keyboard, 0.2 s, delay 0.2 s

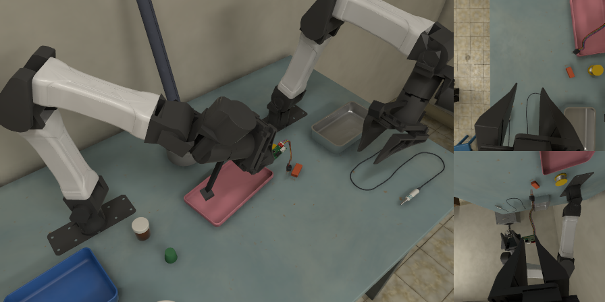R 83 565 524, 73 43 53, -60 4 80, 21. L 309 577 551, -28 92 -26, -47 11 88, 45. Camera 753, 0 72 69, 100 0 0

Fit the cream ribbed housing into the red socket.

R> a27 f11 w24 i1 q4 j2 x10 L> w2 e1
